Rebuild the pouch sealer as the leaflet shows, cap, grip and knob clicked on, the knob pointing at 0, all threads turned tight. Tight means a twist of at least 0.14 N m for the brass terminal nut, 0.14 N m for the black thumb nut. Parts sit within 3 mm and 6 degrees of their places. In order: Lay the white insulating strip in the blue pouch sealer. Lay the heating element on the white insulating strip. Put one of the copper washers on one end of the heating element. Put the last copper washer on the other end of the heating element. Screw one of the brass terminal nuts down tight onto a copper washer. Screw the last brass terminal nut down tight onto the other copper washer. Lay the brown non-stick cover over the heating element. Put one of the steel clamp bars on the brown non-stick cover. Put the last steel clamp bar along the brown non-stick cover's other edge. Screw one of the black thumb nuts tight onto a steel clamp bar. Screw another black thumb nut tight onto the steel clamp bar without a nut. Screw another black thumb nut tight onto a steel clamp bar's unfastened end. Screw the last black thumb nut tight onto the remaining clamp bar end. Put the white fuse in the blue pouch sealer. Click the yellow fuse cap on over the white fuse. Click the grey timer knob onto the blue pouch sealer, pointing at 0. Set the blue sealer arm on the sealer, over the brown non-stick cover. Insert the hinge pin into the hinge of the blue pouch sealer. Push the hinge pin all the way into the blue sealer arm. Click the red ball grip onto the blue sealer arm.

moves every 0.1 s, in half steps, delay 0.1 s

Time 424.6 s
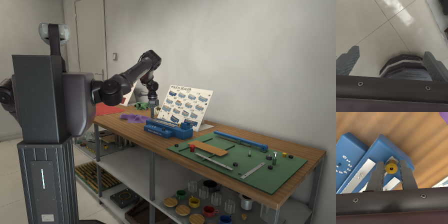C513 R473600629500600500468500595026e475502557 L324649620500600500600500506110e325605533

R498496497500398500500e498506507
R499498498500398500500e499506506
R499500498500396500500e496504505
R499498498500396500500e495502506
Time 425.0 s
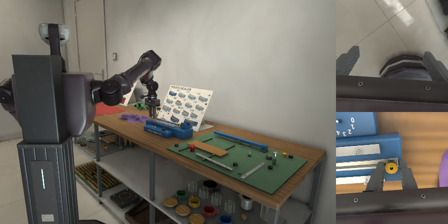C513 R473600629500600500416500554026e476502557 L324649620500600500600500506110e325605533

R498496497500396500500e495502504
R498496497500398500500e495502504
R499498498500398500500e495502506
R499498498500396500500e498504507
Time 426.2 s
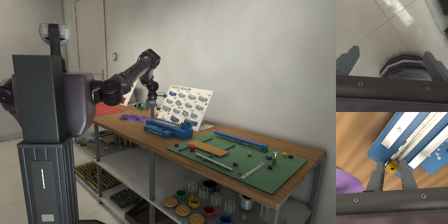C513 R473600629500600500508500400026e474500557 L323649620500600500600500506110e325605533

hold
R499498498
R499498498500500500474
hold
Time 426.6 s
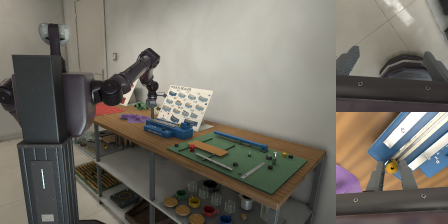C513 R473600629500600500510500400026e474500556 L324649620500600500600500506110e325605533

hold
hold
hold
hold
R499498498500508500500
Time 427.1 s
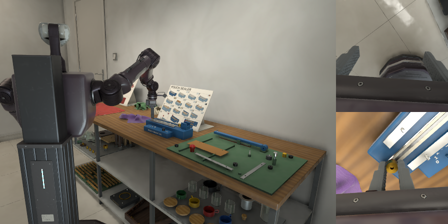C513 R473600629500600500510500400019e474500556 L324649620500600500600500506110e325605533

R499498498500544500500
R499498498500582500500e513524508
R499498498500600500500
R499498498500604500500
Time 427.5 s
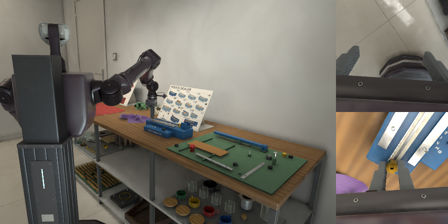C513 R473600629500600500468500405019e477503557 L324649620500600500600500506110e325605533

R499498498500604500500
R497498500500604500500
R496498498502604499500e512528506
R496498498502602499500
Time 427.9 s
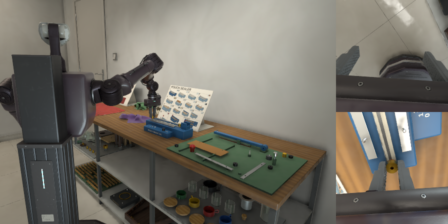C513 R473600629501600500406500465019e480508557 L324649620500600500600500506110e325605533

R496498498501602502500e502512503
R496498498503604500500
R496498498502604499500e496502505
R496498498500602500500
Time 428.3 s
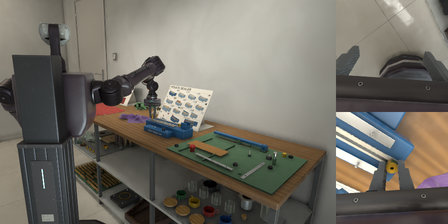C513 R473600629501600500405500533019e481509557 L324649620500600500600500506110e325605533

R496496498500602500500e495502506
R496496498501604502500e492498506
R496496498501604502500
R496496498500602500500e493502508
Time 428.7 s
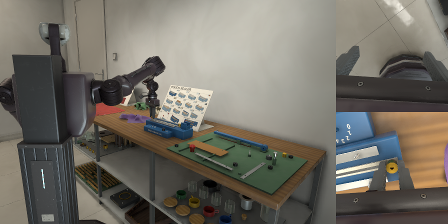C513 R473600629500600500456500590019e481509557 L324649620500600500600500506110e325605533

R496496498500602500500
R497496500502604499500e495502506
R497496500502604499500e494500505
R497496500503604500500e495500506
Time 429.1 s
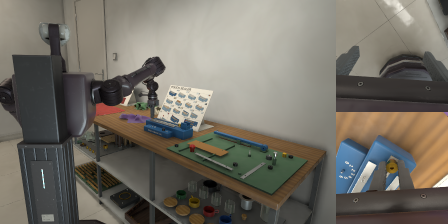C513 R473600629501600500532500595019e481509557 L324649620500600500600500506110e325605533

R496496501503604500500e494498505
R496496501503602500500
R497496500503602500500e498502504
R497496500501604502500
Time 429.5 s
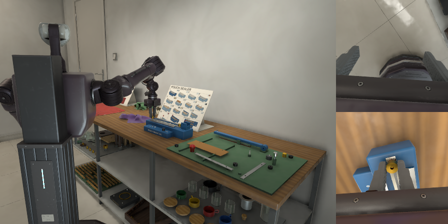C513 R473600629500600500590500544019e481509557 L324649620500600500600500506110e325605533

R497496500500604500500e493502508
R497496500502604499500
R497496500503604500500e496500505
R497496500503596500500
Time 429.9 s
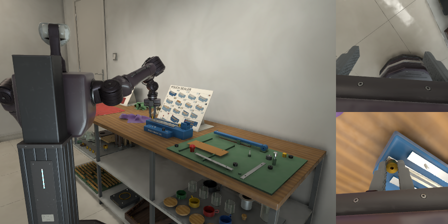C513 R473600629500600500595499468019e481509557 L324649620500600500600500506110e325605533

R497496500502560499500
hold
hold
hold
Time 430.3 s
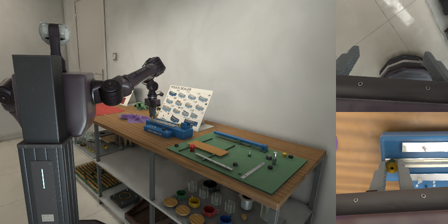C513 R473600629501600500577499436019e481510557 L324649620500600500600500506110e325605533

R497496500501500502510
R497496500501500502507
hold
hold
hold
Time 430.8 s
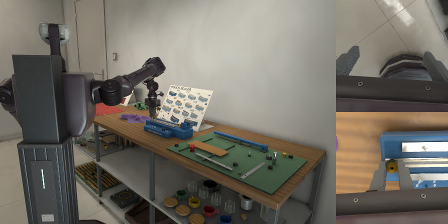C513 R473600630500600500577500436026e481510557 L324649620500600500600500506110e325605533

hold
R500498497500476500500
R500498497500434500500
R498498497500406497500
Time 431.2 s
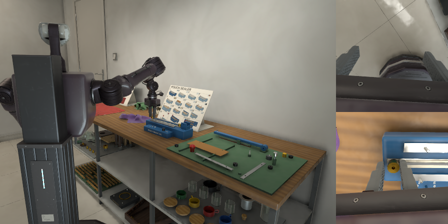C513 R473600630500600500589500455026e480509557 L323649620500600500600500506110e325605533

R498498497500398497500
R498498497500396500500
R499498498498396501500
R499498498500398500500
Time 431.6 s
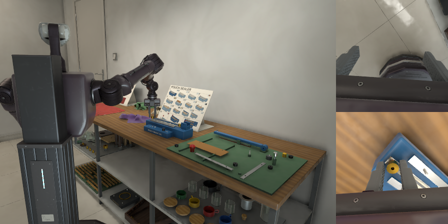C513 R473600630500600500598500522026e477504557 L323649620500600500600500506110e325605533

R498496497502398499500
R499496496500396500500e486490505
R499496498499396498500e493504508
R499500498499398498500e496508508
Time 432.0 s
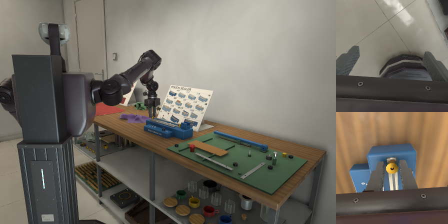C513 R473599629500600500553500585026e475502557 L323649620500600500600500506110e325605533

R498500497500398500500e496502505
R498498497500398500500e497502502
R498496497500396500500e495502504
R499498498500396500500e494500505
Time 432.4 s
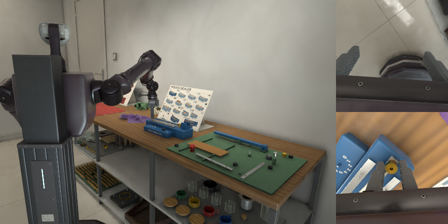C513 R473600629500600500478500598026e475502557 L324649620500600500600500506110e325605533

R499498498500398500500e496502505
R499498496500398500500e499506506
R499498496500398500500e498504504
R499498498502396499500e494500505
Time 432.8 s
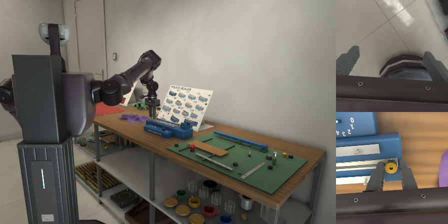C513 R473600629500600500416500554026e476502557 L324649620500600500600500506110e325605533

R499496498502396499500e495502506
R498496497500396500500e495502506
R499498498500398500500e495502506
R499498498500398500500e496504508
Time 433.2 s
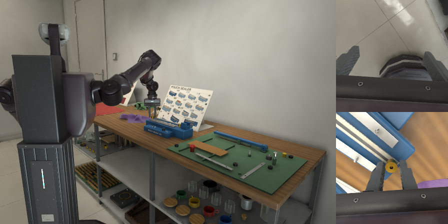C513 R473600629500600500405500469026e475501556 L324649620500600500600500506110e325605533

R499498498499396498500e498508507
R499498498500420500500
R499498496500462500500
hold
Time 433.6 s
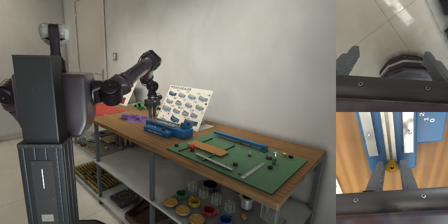C513 R473600629500600500435500424026e475501556 L324649620500600500600500506110e325605533

hold
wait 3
R497500500
hold
R498498497
